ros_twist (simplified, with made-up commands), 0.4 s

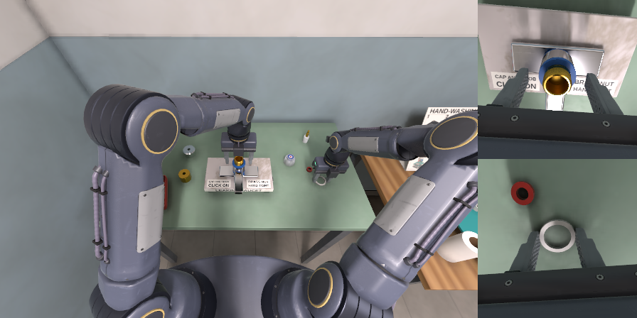R 471 -334 16, 0 0 -100, 0 -100 0, 45. L 482 -2 129, 0 0 -100, -2 -100 0, 72. Base. Head 0 52. Camera 49 -2 693, 61 0 -79, 0 -100 0

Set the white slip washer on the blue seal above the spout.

right_twist: {linear: {x: 0.004, y: 0.101, z: 0.103}, angular: {x: -0.01, y: 0.00, z: -0.02}}
right_gripper: {position: 0.040}
left_twist: {linear: {x: 0.000, y: 0.080, z: 0.097}, angular: {x: 0.01, y: 0.00, z: 0.73}}
left_gripper: {position: 0.072}
cmd_vel: {linear: {x: 0.000, y: 0.000}, angular: {z: 0.000}}
head: {pan: 0.00, tilt: 0.00}
